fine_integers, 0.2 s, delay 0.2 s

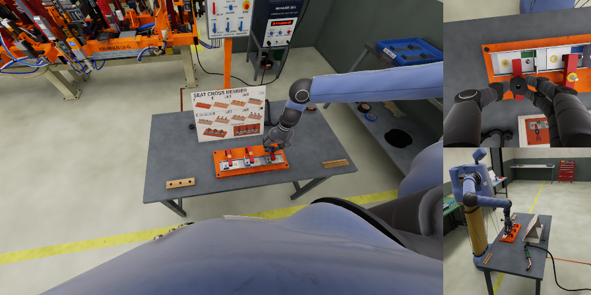R 536 -358 101, 0 1 -100, 15 99 1, 25, tips 0 -25 176, 15 24 178, -15 23 178. Base. Head -8 58. Camera 124 -19 844, 52 -7 -85, -14 -99 0
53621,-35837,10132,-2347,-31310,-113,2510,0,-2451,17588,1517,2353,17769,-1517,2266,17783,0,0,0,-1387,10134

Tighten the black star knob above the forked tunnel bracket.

53478,-35695,10186,-10396,-29617,-134,895,0,-546,16886,1517,1055,17369,-1517,729,17244,-4,-3,-2,-1378,10130
